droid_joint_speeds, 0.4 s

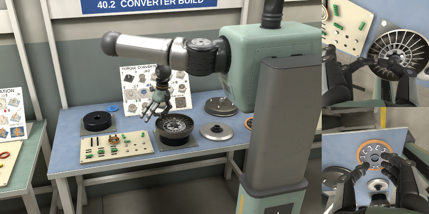R joints 100 70 -122 119 -63 -1 -44, 401 -329 123, -3 14 -99, -100 -1 3, 27, tips 0 -23 145, 23 22 146, 0 21 146, -23 22 146. L joints 97 57 -117 121 -75 -9 -97, 407 312 129, -3 10 -99, 34 -94 -10, 6, tips 0 14 129, 23 -93 137, 0 -9 131, -23 -91 138. Torso joints 847. Base. Camera -803 555 827, 87 -18 -47, -21 -98 -2

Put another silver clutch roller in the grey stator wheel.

[0.00, 0.00, 0.00, 0.01, 0.00, 0.00, 0.01, 0.79, 0.000, 0.000, 0.000, 0.000, 0.000, 0.000, 0.000, 0.000, 0.000, 0.000, 0.000, 0.000, -0.13, -0.40, 0.00, -0.13, 0.15, -0.05, -0.08, 1.00, 0.000, -0.007, -0.006, 0.000, 0.005, 0.003, 0.000, 0.006, -0.005, 0.000, 0.008, 0.007, -0.001, 0.000, 0.000, 0.000]
